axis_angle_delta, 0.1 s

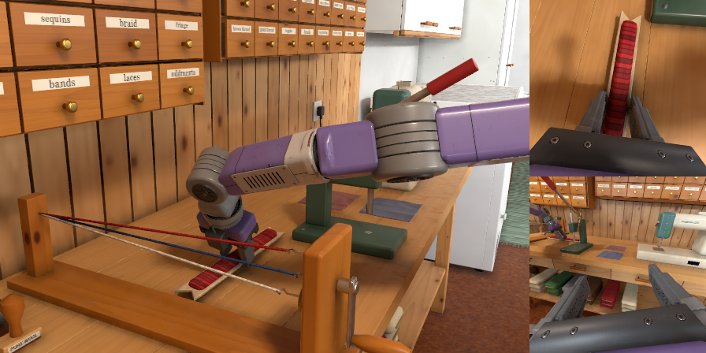R 417 -275 154, 55 83 -7, 82 -52 25, 94. L 440 629 28, 49 -28 -83, -70 -70 -17, 39. Camera -418 837 417, 92 -28 -26, -29 -96 0

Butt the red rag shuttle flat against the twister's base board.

left position: -0.2 0.3 -0.1; rotation: 0.95 0.08 -0.30 0.1; gripper: 3.0
